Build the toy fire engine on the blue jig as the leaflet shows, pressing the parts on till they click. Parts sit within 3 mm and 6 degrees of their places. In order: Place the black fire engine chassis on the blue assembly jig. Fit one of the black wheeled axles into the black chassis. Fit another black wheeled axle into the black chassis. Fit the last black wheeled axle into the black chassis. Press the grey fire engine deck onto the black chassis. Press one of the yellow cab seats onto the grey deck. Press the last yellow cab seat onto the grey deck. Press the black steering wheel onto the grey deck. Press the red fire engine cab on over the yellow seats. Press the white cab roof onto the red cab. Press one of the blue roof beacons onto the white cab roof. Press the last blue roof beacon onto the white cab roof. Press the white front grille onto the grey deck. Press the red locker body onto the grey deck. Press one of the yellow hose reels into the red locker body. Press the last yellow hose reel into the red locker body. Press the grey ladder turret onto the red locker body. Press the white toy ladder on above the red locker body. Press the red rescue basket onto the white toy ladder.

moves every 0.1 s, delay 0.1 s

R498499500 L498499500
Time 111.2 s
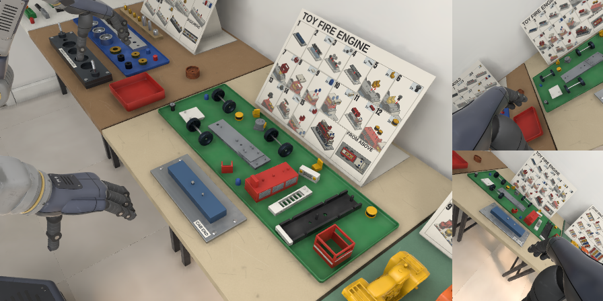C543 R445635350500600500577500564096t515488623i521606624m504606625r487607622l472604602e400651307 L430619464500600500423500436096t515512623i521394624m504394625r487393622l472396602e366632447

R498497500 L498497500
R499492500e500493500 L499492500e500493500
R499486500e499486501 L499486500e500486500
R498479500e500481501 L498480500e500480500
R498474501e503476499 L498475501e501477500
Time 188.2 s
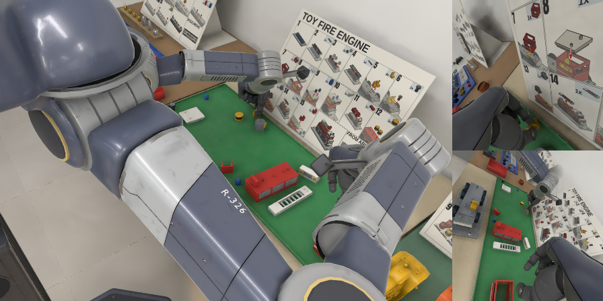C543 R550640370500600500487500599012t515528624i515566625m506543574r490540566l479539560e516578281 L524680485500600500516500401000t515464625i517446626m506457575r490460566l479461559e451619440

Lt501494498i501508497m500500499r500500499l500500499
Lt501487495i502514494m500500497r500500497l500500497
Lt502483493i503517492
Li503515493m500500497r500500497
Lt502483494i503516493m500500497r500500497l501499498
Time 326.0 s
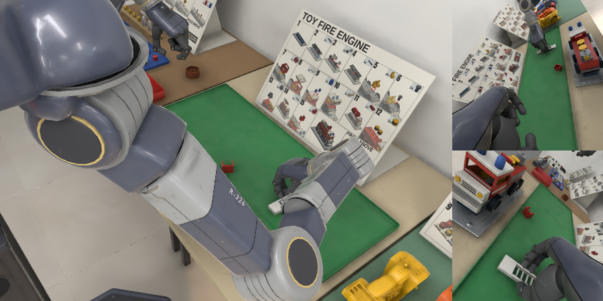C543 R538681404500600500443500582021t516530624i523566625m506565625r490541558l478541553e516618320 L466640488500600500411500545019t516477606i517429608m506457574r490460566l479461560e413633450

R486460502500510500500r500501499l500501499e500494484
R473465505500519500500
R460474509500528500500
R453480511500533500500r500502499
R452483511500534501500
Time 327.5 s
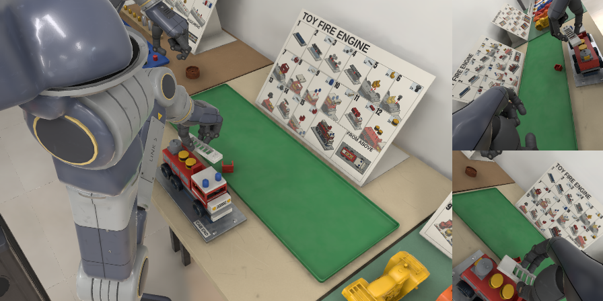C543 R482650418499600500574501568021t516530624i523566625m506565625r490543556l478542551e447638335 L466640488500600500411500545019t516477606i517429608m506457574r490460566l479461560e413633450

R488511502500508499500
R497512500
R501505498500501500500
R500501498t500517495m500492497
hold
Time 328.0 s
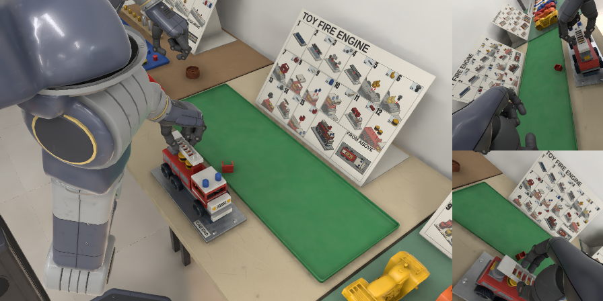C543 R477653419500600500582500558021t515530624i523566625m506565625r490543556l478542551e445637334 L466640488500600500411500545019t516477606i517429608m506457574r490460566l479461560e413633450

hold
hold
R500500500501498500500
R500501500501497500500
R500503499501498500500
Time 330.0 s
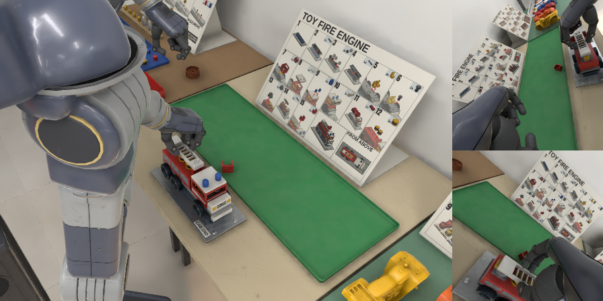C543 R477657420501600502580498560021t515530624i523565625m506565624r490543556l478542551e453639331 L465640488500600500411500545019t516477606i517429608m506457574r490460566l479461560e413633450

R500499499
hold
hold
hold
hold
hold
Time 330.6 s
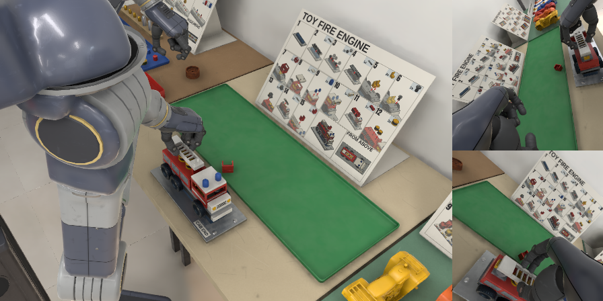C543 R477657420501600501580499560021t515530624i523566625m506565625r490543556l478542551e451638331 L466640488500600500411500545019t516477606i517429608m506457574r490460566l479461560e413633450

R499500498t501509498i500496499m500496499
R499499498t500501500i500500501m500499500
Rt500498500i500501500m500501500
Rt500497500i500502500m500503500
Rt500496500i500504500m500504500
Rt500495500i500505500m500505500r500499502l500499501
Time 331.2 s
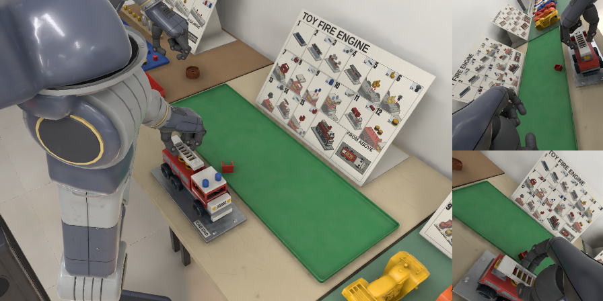C543 R476657420501600501580499560026t515527624i524568625m506568625r490543556l478542551e450638331 L466640488500600500411500545019t516477606i517429608m506457574r490460566l479461560e413633450

Rt500495500m500503500r500496504l500500503
Rr500499505l500499504
R500497499r500499503
R500489499r499501505l501498504
R503483500501503500500
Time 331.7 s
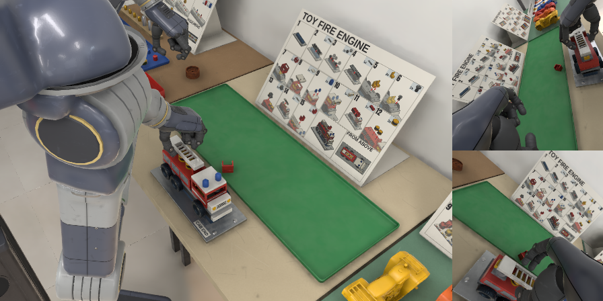C543 R476655420500600501580499560035t515522624i524572625m506572625r490541561l478540556e448638332 L466640488500600500411500545019t516477606i517429608m506457574r490460566l479461560e413633450

R511481504500508500500l501499503
R522487509500515500500t500498500i500502500m500503500r500500502
R534502515500523500500l500500502
R541516518500528500500e484483547
R542524518500528500500r500499501e495484546
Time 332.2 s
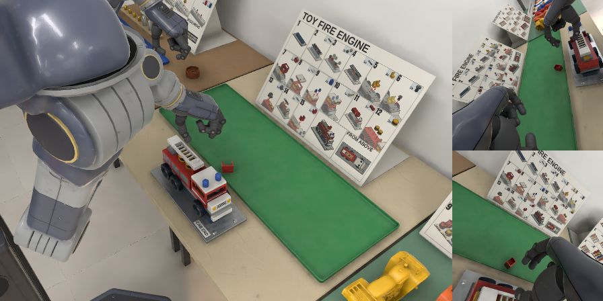C543 R490653426500600500595500530039t514520624i524574625m506575625r490541565l478539560e432630352 L465640488500600500411500545019t516477606i517429608m506457574r490460566l479461560e413633450

R536529515500524499500e502487538
R523532509500516499500e506494521
R511531503501509499500e507501507
R503526499e506504498
R500518498
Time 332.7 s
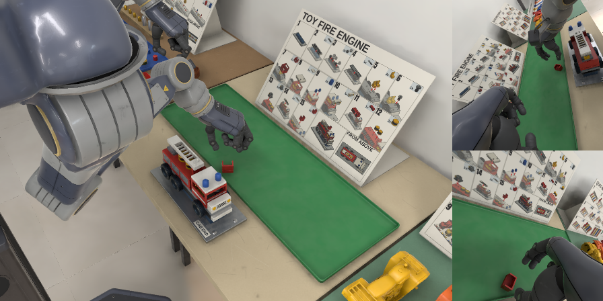C543 R502668431500600500600500503040t514520624i524574625m506575625r490540566l478539560e434627363 L466640488500600500411500545019t516477606i517429608m506457574r490460566l479461560e413633450

hold
R499502499
hold
hold
R500507499500500501500
R501515499
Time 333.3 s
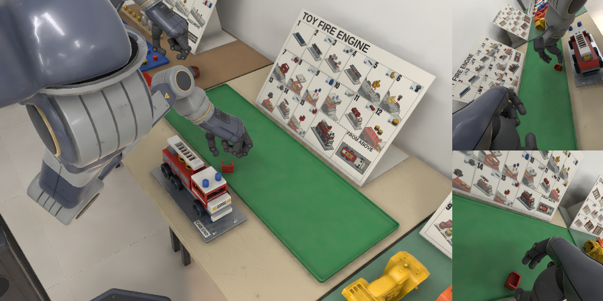C543 R502671431500600500600500503040t514520624i524574625m506575625r490540566l478539560e435628362 L465640488500600500411500545019t516477606i517429608m506457574r490460566l479461560e413633450

R501518498
R500517498t501504500i500496500m500496500
R499513499i500495500m500495500
R500509499
R500505498t500504500l501500499
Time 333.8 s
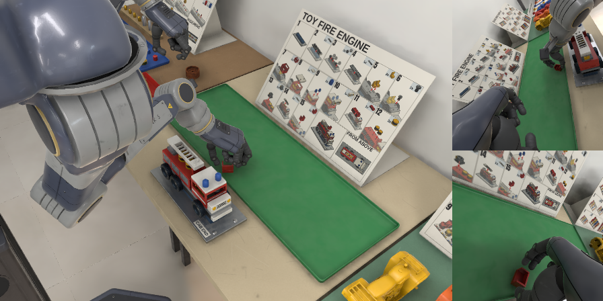C543 R502679431500600500600500503034t515522624i524571625m506572625r490540566l478539560e436629361 L466640488500600500411500545019t516477606i517429608m506457574r490460566l479461560e413633450

R500501498t500501500l501500500
Rt500505499i500496499m500497499r500500499l501500499
Rt500501500i500497500m500497500r501500500l500499500
Rt500503500i500495500m500496500l500499500
Rt500497501i500501501m500496501r500500501
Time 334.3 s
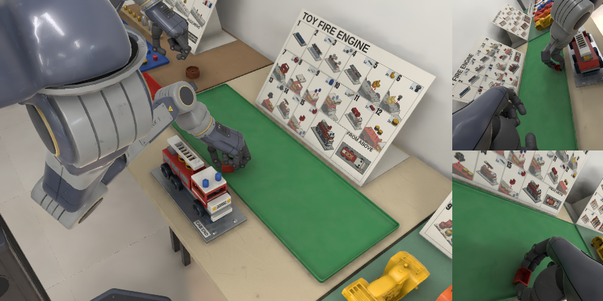C543 R502681431500600500600500503027t515526624i524567625m506568625r490540566l479539559e436629361 L466640488500600500411500545019t516477606i517429608m506457574r490460566l479461560e413633450

Rt500499500i500499500m501500500l500501500
Rt501507499i500497499m500498499r499500499l500501499
Rt501515496i499492498m500495497r500500497l501501498
Rt501520494i499491497m499491496l501500497
R500498499t501518495i499491497r500500497l501500497
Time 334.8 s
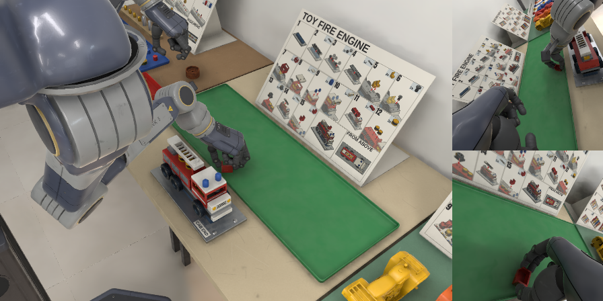C543 R502681431500600500600500503024t515527624i524566625m506566625r490540564l479539558e436629361 L466640488500600500411500545019t516477606i517429608m506457574r490460566l479461560e413633450

R500490499t501518495i499489497m500491497r500500497
R500479499r500500497l500500498
R499467498500499500500r500500497l500500498e496497504
R497458495500497500500i498490497m499491497r500500497l500501498e495497502
R489453486500490500500e493501489
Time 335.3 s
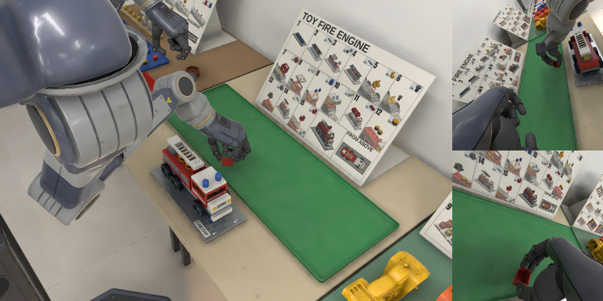C543 R502670431500600500600500504023t515527624i524565625m507566625r490540560l479539554e434628362 L465640488500600499411500545019t516477606i517429608m506457574r490460566l479461560e413633450

R481453475500483500500t502518495r500501497l500501498e495508474
R475460465499476500500e505516457
R471468461499472500500e518520448
R473475463500473501500r500501499l500501499e530518450
R478482469500478501500e538515458
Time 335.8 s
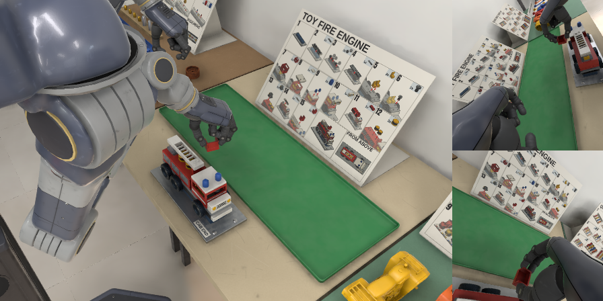C543 R490648416500600500591500543023t515527624i523565625m506565625r490541557l478541552e441636338 L465640488500600499411500545019t516477606i517429608m506457574r490460566l479461560e413633450

R486497481499486500500e538510469
R494509491499493500500r499501499l500501499e522504480
R498509496e506500490
hold
hold
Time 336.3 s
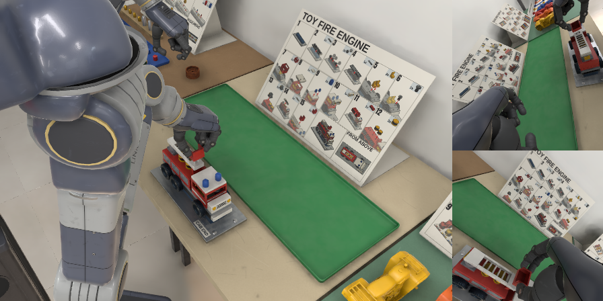C543 R485648409500600500581500558023t515527624i523565625m506565625r490542556l478542551e451638328 L466640488500600500411500545019t516477606i517429608m506457574r490460566l479461560e413633450

hold
hold
hold
hold
R500500498
hold
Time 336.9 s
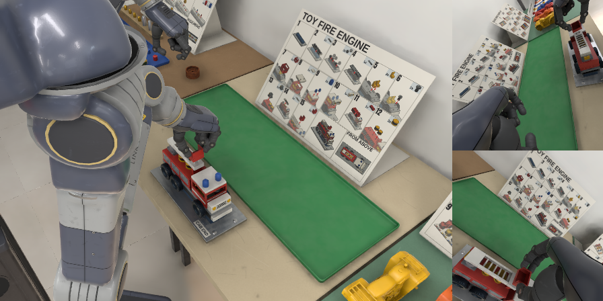C543 R485648409500600500581500558023t515527624i523565625m506565625r490542556l478542551e450638328 L466640488500600500411500545019t516477606i517429608m506457574r490460566l479461560e413633450

hold
hold
R499501499501500501500
R499502499503500502500
R499503499
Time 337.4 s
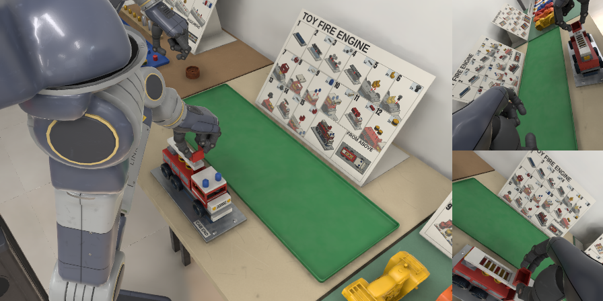C543 R485648409498600502581501558023t515527624i523565625m506565625r490542556l478542551e448638327 L466640488500600500411500545019t516477606i517429608m506457574r490460566l479461560e413633450

R499504498
R500505498
R500504499
R500504499
R500504499
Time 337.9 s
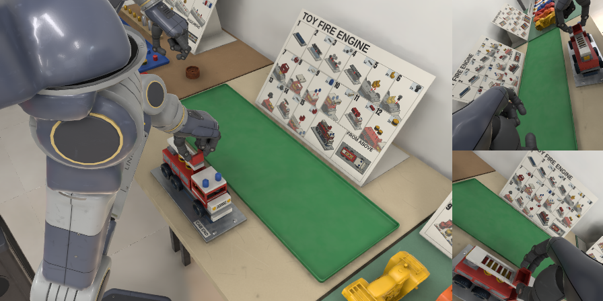C543 R485651409498600502581500558023t515527624i523565625m506565625r490542556l478542551e444636326 L466640488500600500411500545019t516477606i517429608m506457574r490460566l479461560e413633450

R500503499
R499503498
R499504498
R500505499
R500506499
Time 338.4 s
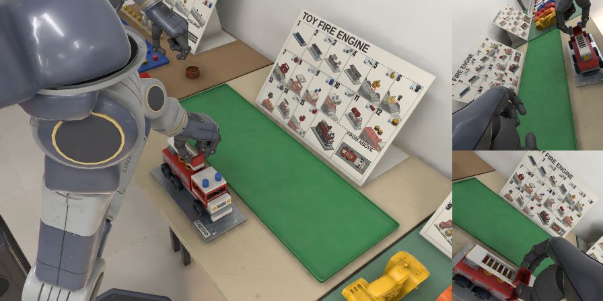C543 R485652409498600503581500558023t515527624i523565625m506565624r490542556l478542551e443636325 L465640488500600500411500545019t516477606i517429608m506457574r490460566l479461560e413633450

R500500499500500500500
hold
R500501499
hold
hold
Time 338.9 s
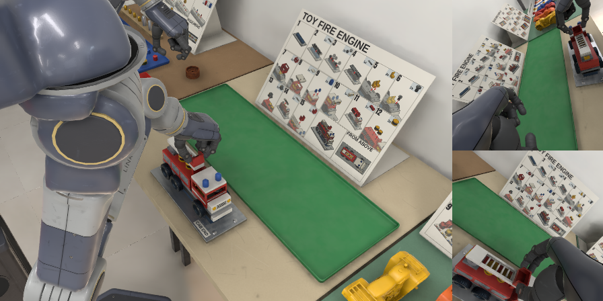C543 R485652409498600503581500558023t515527624i523565625m506565625r490542556l478542551e443636325 L466640488500600500411500545019t516477606i517429608m506457574r490460566l479461560e413633450

hold
Rt501518495i499491498m500493498r500501500
R499500499t500509498i500496499m500497499
Rt500499500i500500499m499500500r500499500
Rt500498500i500501500m500501500r500499500
Rt500497500i500503500m500503500
Rt500497500i500504500m500504500
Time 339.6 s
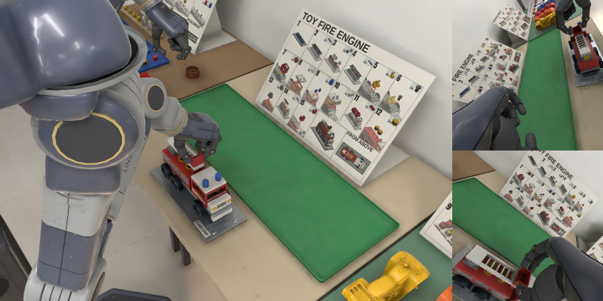C543 R485652409498600503581500558027t515525624i524567625m506567625r490542556l478542551e443636325 L466640488500600500411500545019t516477606i517429608m506457574r490460566l479461560e413633450

R500499498t500495500i500506500m500506500r500499502l500498502
Rt500496500r500499506l500499503
Rr500499505l500499504
R499494499l501498504
R500486499r500500502l501498504
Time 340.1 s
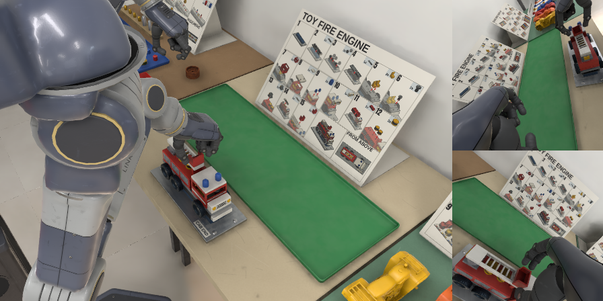C543 R485651409498600503581500558038t515520624i524573625m506573625r490540561l478540555e444636325 L466640488500600500411500545019t516477606i517429608m506457574r490460566l479461560e413633450

R505480493500497500500r500500502l501499504
R510477485499493500500r500500502l501500503
R516476474499488500500r500500502
R523477465499484500500r500500502l500500501
R525478461499482500500r500500502l500500501
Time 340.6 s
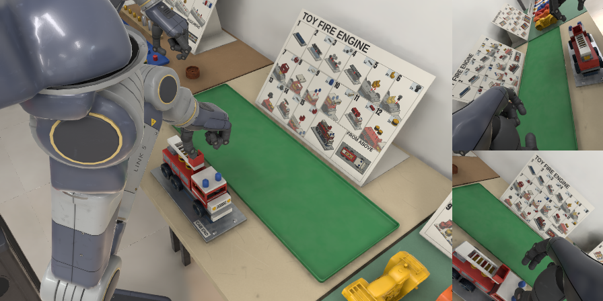C543 R492639399498600501570501571038t515520624i524573625m506573625r490540564l479539559e446637327 L466640488500600500411500545019t516477606i517429608m506457574r490460566l479461560e413633450

R527478461499481499500r500500502
R525480464499482498500
R521483469500484499500
R516486475500488500500
R511489481499491499500
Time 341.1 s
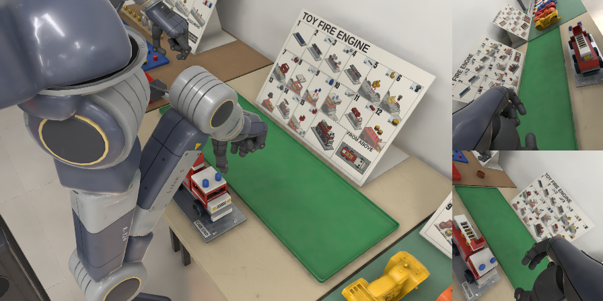C543 R505629381500600500546500589038t515520624i524573625m506573625r490540566l479539560e460640332 L466640488500600500411500545019t516477606i517429608m506457574r490460566l479461560e413633450

R506494488499494500500
R502498495500498500500
hold
hold
hold
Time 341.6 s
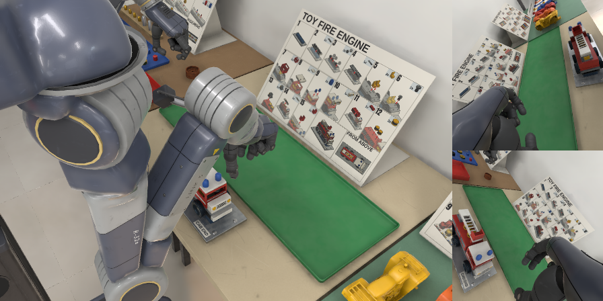C543 R506627378500600500541500591038t515520624i524573625m506573625r490540566l479539560e464640331 L466640488500600500411500545019t516477606i517429608m506457574r490460566l479461560e413633450

hold
R499500500
hold
hold
hold
hold
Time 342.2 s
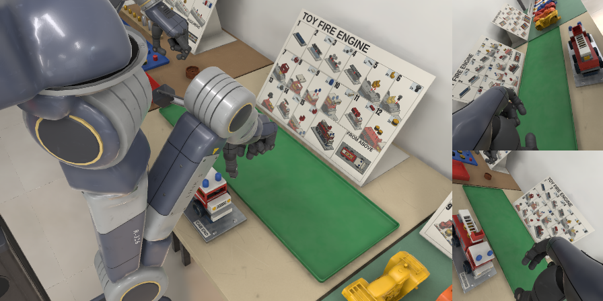C543 R506627378500600500541500591038t515520624i524573625m506573625r490540566l479539560e464640331 L466640488500600500411500545019t516477606i517429608m506457574r490460566l479461560e413633450

hold
hold
hold
hold
hold
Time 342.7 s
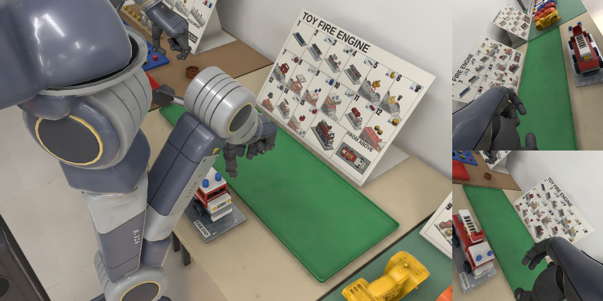C543 R506627379500600500541500591038t515520624i524573625m506573625r490540566l479539560e464640331 L466640488500600500411500545019t516477606i517429608m506457574r490460566l479461560e413633450

done
